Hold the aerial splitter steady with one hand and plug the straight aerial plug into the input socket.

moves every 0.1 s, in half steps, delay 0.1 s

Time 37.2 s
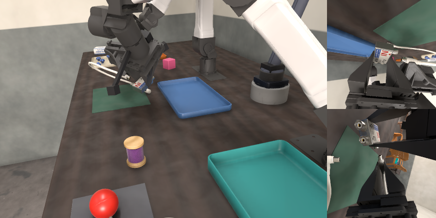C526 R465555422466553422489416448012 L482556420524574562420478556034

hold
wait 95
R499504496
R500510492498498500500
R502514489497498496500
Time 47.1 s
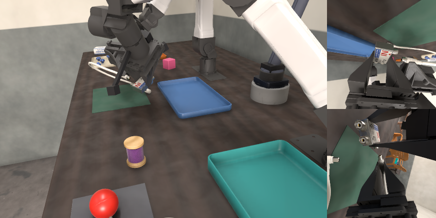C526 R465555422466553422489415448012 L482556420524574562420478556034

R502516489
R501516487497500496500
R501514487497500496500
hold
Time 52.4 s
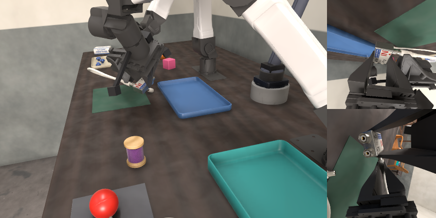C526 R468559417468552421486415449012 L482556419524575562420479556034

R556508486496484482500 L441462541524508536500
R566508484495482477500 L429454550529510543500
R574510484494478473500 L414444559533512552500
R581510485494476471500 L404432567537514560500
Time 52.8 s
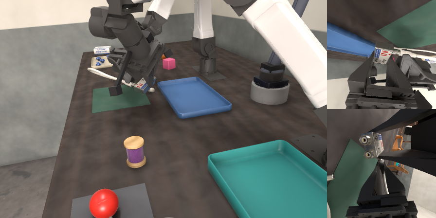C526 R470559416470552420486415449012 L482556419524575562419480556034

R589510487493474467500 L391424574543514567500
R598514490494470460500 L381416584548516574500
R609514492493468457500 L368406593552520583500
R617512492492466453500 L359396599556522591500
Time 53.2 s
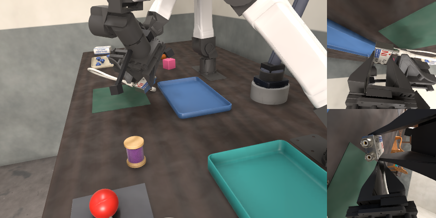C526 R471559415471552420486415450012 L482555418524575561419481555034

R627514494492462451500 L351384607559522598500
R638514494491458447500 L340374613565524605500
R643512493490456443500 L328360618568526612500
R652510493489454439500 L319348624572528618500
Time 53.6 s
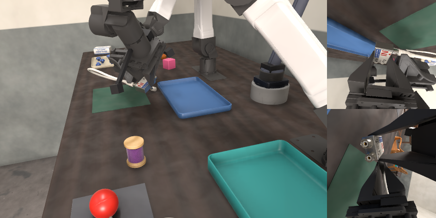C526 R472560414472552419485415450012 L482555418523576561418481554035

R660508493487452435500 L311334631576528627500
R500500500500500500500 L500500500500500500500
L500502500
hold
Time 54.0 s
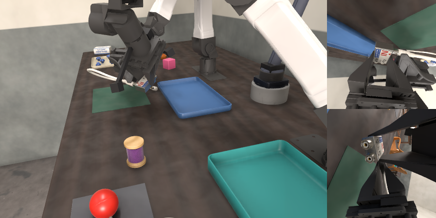C526 R472559413471551419485414452012 L482554417523577560418482554035

hold
hold
R537514500501486485500 L463484526514502519500
R554516495497478476500 L442474537518504529500
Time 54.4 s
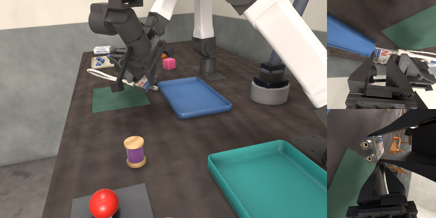C526 R471558413469549419486413453012 L484555416525577558417486554034

R566516494496474472500 L429466543524506538500
R574516495496472470500 L416458550528508545500
R585516495495472468500 L404450559534510554500
R595516494495468466500 L390440568538512564500
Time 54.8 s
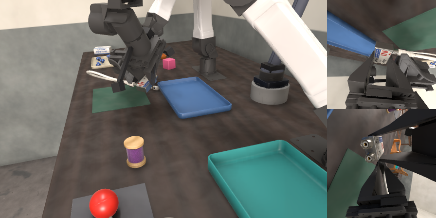C526 R472558412473549417485413453012 L484554416525577558416487553035

R611514495494464460500 L371426578544516575500
R630512497493458455500 L351408588551518587500
R644512496491452449500 L335392600557518598500
R653510497491448445500 L322382609561520608500
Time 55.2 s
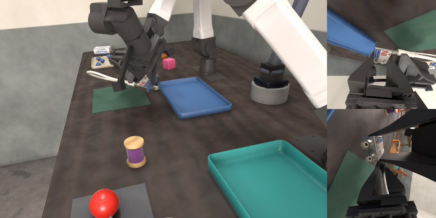C526 R474558412475549416484413454012 L484553415525578558416488553035

R657508500490448443500 L313374615565522615500
R660508501490446441500 L306370620568524621500
R658508504 L305368621
R500500500500500500500 L500500500500500500500
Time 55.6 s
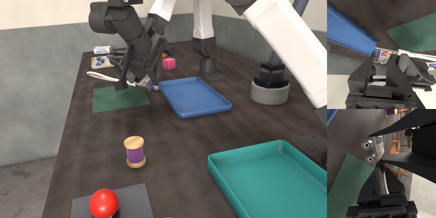C526 R475559411477549416484413454012 L484553415524578558415489551035

hold
hold
hold
hold
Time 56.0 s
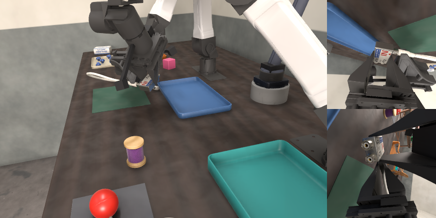C526 R473557410474547416484412455012 L486554413528578556414494551035

R521510504500490492500 L477494515509500512500
R527508503497488486500 L471492518510502516500
R537506500495484485500 L460488523513502522500
R545504499494482483500 L445482528516504529500
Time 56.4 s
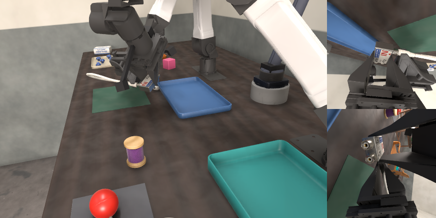C526 R473558411475547415482412456012 L486554414527578557414493551034

R553502497494478481500 L432478535520504537500
R562500495494476479500 L415472544524506544500
R576498494490470473500 L397464554528508555500
R589496496489466468500 L377454565535512568500
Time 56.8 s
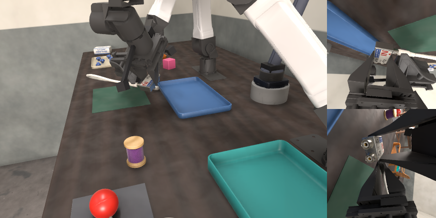C526 R474558410478547415482412456012 L486554414527577557414493550035

R601496495488462464500 L362448572539514578500
R607492496486460462500 L351440578542514583500
R607492496486460462500 L349438579542516585500
L349438579
hold
R606492498
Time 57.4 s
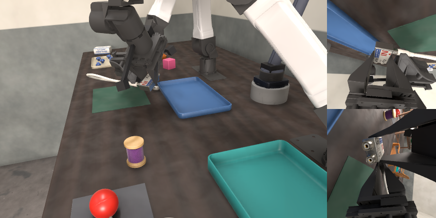C526 R475558410479546414482412457012 L485553414526578558414492550035

R604492499 L353440580542516583500
R596494498488464464500 L364448573539514578500
R585496498489468468500 L377456567535514568500
R577498498492470471500 L391464557531512561500
R567502498493474475500 L406470550527512552500
R551504500496480482500 L428480537521510541500
R535508499500488488500 L452486522514508528500
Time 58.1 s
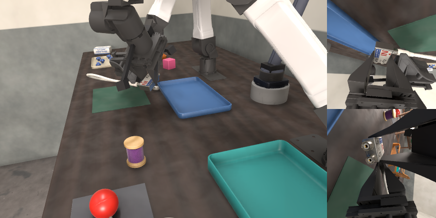C526 R474557410479547414482412457012 L486553414526578557414493550035

R521510502503494493500 L471492510508506517500
R507512505504498497500 L490498502504504507500
R499512506504502501500 L501498496500502502500
R493512508507504503500 L509500492497500496500
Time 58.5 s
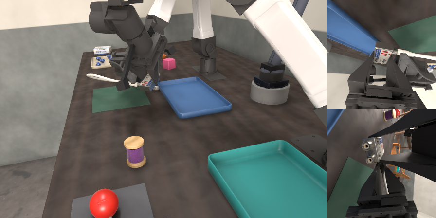C526 R474557410478547414482412457012 L487553413528578557414494550034

R493510506 L511498492
R497510505 L505498495
R507508503504498499500 L492496502501500504500
R515508503501494496500 L479494508504502511500
R515510503 L480494510504502511500
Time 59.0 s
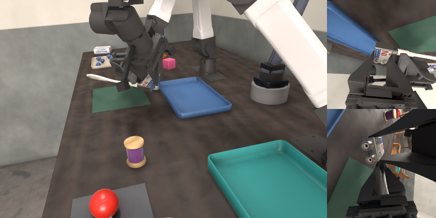C526 R474558410477547415481412457012 L487554413528578557414494551034

R515510503
L481496508
hold
R515510503503496495512
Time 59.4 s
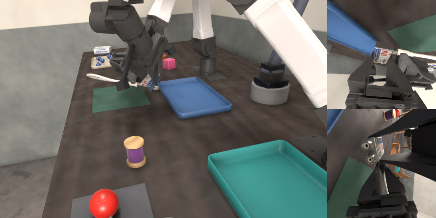C526 R474557410477546414482412457012 L486554414528578556414494551034

hold
hold
hold
R509504502
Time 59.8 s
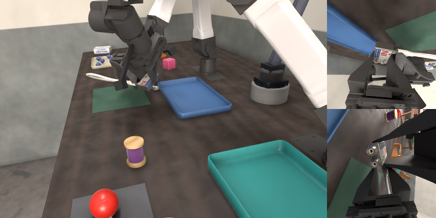C526 R475558410478547415481412456024 L485553414526578557414491551034

R509498512
R511490524 L490498502
R511478545502496498500 L487504499498502509500
R506470560502496498508 L482512492492502510500
R494462567 L476526485482504514500
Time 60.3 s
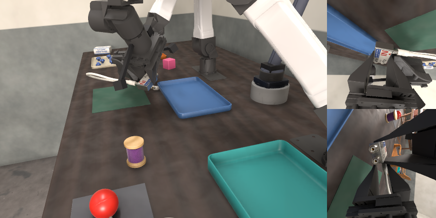C526 R476556414479548415481412456024 L485553414525578557415490551034

R481462563500498500512 L473538479477504515500
R478468552 L472544471471506518500
R483478538 L472544471469506519500
R492486520 L475540479475506516500
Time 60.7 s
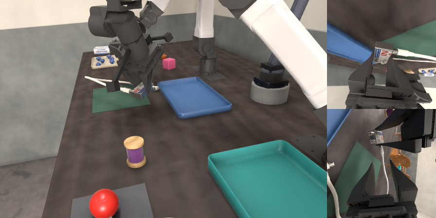C526 R473550426480548415481413455040 L481559411520587545417490555034

R498494509498500498500 L478540484482504510500
R500498502 L486532493
L491524498
L496520499498500502500
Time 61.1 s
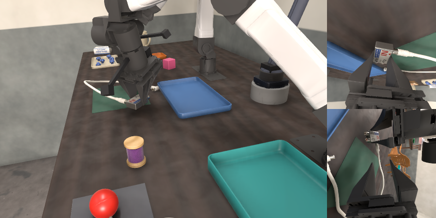C526 R471549428480548415481413455040 L478566407515593534419492558034

L498520498
hold
hold
hold
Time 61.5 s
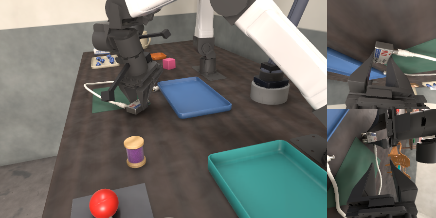C526 R471549428480548415481413455040 L477569407515593534419492558034

L496502499498500502521
hold
hold
hold
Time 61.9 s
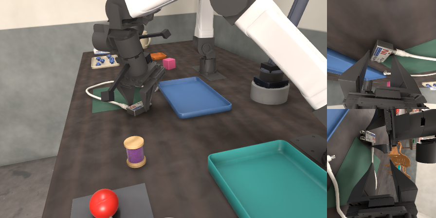C526 R471549428480548415481413455040 L477570407514593533419492558055

L498500500
L500490498
L499474494
L501452485
L506434478
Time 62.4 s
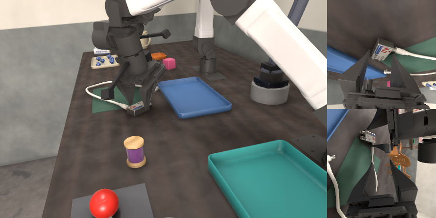C526 R471549428480548415481413455040 L477567407514593533419492558055

L516426470
L524428466
L522442469
L518462478
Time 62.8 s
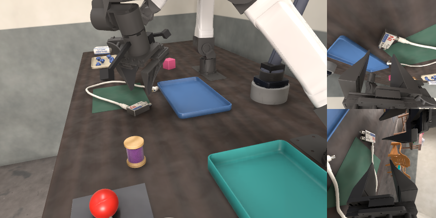C526 R471549428480548415481413455040 L480554402514593533419491558055

L512478487
hold
hold
hold
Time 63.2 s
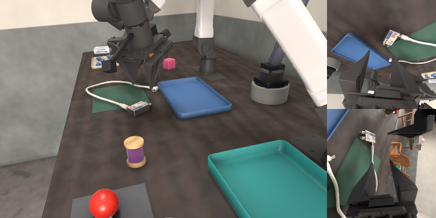C526 R471549428480548415481413455040 L482551400514593533419491558055

hold
hold
hold
hold
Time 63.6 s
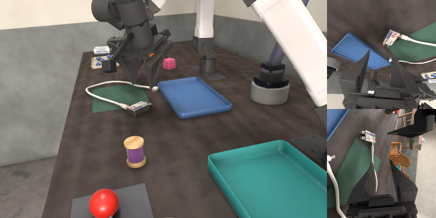C526 R471549428480548415481413455040 L482551400514593533419491558055

hold
hold
hold
hold
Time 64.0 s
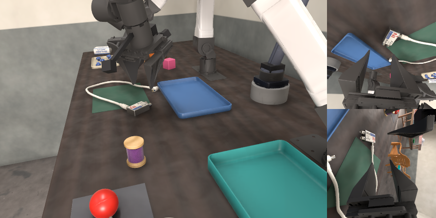C526 R471549428480548415481413455040 L482551400514593533419491558055

done
